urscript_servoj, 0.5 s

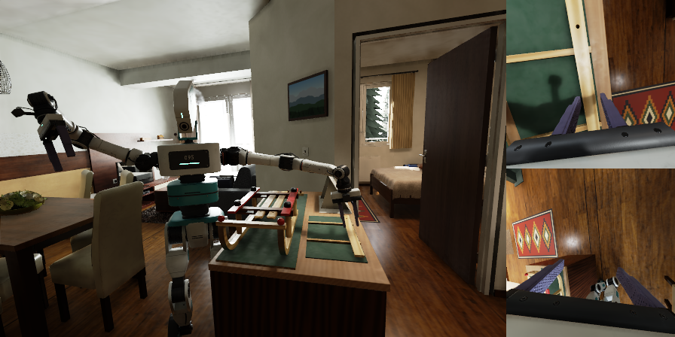R joints -4 115 32 81 -49 100 -129, 407 -434 445, 26 32 -91, -60 -69 -42, 128. L joints 67 69 -69 34 -99 74 -61, 420 755 60, 8 15 -99, 42 89 17, 47. Torso joints 391. Base. Camera 1395 112 504, -97 18 -14, 18 98 -5
servoj([-0.0779, 1.9996, 0.5537, 1.4053, -0.8611, 1.7499, -2.2507]) # right
rq_move(0) # right
servoj([1.1701, 1.2032, -1.1988, 0.5950, -1.7280, 1.2992, -1.0597]) # left
rq_move(161) # left
set_torso([0.391])
set_base([0.000, 0.000, 0.0000])

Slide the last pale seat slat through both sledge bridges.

servoj([1.1332, 1.1740, -1.1974, 0.5474, -1.7088, 1.2580, -1.0797]) # left
set_base([0.000, 0.000, 0.0001])
